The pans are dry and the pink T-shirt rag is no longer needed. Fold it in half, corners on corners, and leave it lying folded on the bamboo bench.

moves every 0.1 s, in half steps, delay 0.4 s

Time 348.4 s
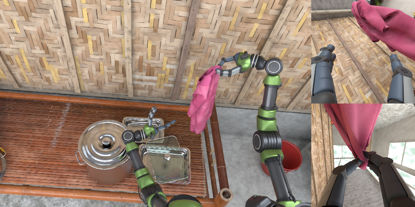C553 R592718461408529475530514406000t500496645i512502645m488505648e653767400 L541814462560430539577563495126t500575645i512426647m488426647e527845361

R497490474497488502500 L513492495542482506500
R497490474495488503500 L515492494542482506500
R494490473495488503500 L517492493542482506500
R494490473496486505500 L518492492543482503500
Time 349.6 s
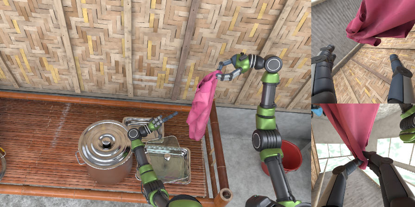C553 R589714449414522454549509413000t500496645i512502645m488505648e651765400 L548811459561420499561545565126t500575645i512426647m488426647e531843366

R494494473483480510500 L529496481539476492500
R492494474484480512500 L529496481536478491500
R494494478485484511500 L524498482529480490500
R495494480489486509500 L519498485523484492500
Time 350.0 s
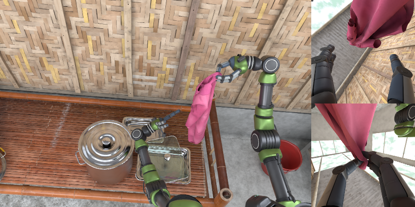C553 R588712445418513444557505418000t500496645i512502645m488504648e649766400 L552810456559421487552525582126t500575645i512426647m488426647e533844366

L512498489515490494500
R501498493497496502500 L506496494
hold
hold
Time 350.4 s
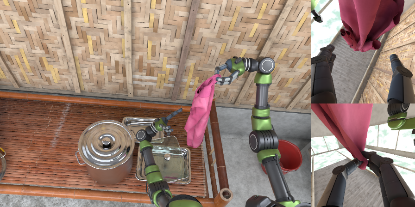C553 R586711441424503435565501424000t500496645i512503645m488504648e648768399 L556810453557421478541505591126t500575645i512426647m488426647e536845365

R502498496
hold
hold
R503498494 L502498496
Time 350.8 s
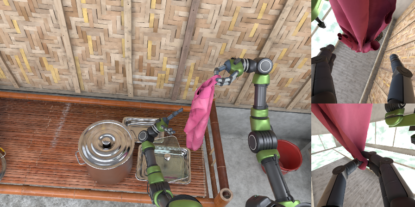C553 R586711440426500433567500426000t500496645i512503645m488504648e647768399 L557810453557421476538500592126t500575645i512426647m488426647e537845365

hold
hold
hold
hold
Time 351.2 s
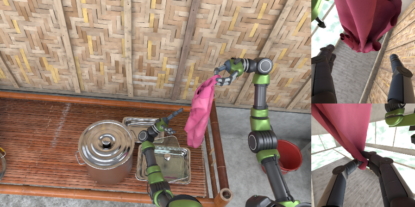C553 R586711440426500433567500426000t500496645i512503645m488504648e647768399 L557810453557421476539500592126t500575645i512426647m488426647e537845365

hold
hold
hold
hold
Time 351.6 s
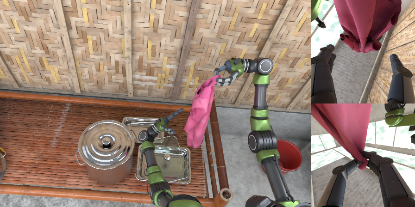C553 R586711440426500433567500426000t500496645i512503645m488504648e647768399 L557810453557421476539500592126t500575645i512426647m488426647e537845365

hold
hold
hold
hold
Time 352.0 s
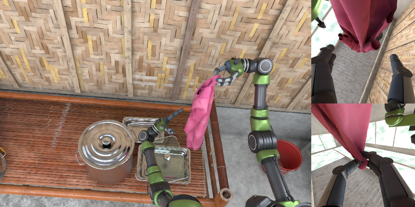C553 R586711440426500433567500426000t500496645i512503645m488504648e647768399 L557810453557421476539500592126t500575645i512426647m488426647e537845365

hold
L505496493500498500500
L516494475501492497500
L530490455500484496500
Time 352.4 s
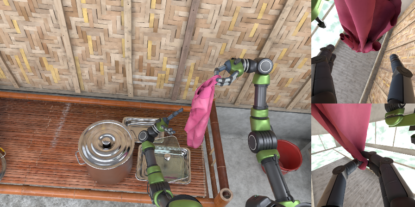C553 R586711440426500433567500426000t500496645i512503645m488504648e647768399 L557810453557421476539500592126t500575645i512426647m488426647e537845365

L540482440501480493500
L543470439501478493500
L544458447501482495500
L543452462500488496500
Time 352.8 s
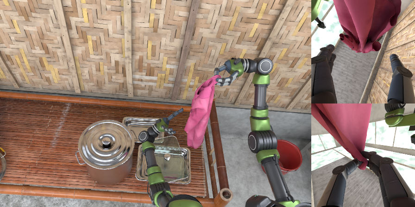C553 R586711440426500433567500426000t500496645i512503645m488504648e647768399 L558809451557421478536500593126t500575645i512426647m488426647e539849360

L535452477501494497500
L527456487
L519458494
L516458496
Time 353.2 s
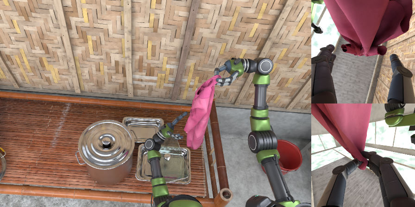C553 R586711440426500433567500426000t500496645i512503645m488504648e647768399 L566804441556419484525498597126t500575645i512426647m488426647e543856347

L512462500
L507468505502500499500
L503476514502502499500
L503482517504502500500
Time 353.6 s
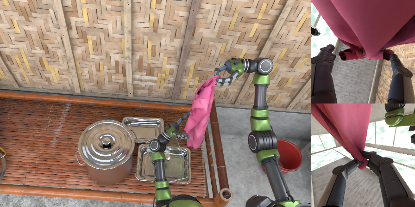C553 R586711440426500433567500426000t500496645i512503645m488504648e647768399 L570796440556418485523498597126t500575645i512426647m488426647e545856346

L501488513
hold
L500496500
hold
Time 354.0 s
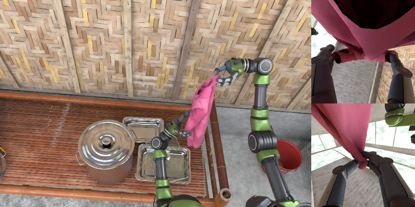C553 R586711440426500433567500426000t500496645i512503645m488504648e647768399 L571792441555418484524497597126t500575645i512426647m488426647e545855349

hold
hold
hold
hold
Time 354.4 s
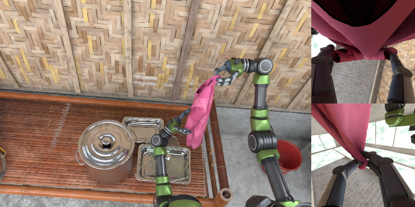C553 R586711440426500433567500426000t500496645i512503645m488504648e647768399 L571791443555418483524496597126t500575645i512426647m488426647e545854351

hold
hold
hold
hold
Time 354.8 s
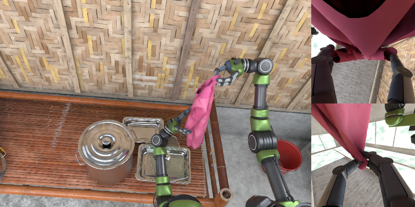C553 R586711440426500433567500426000t500496645i512503645m488504648e647768399 L571790443555418483524496597126t500575645i512426647m488426647e545854351

hold
hold
hold
L507496501502506499500
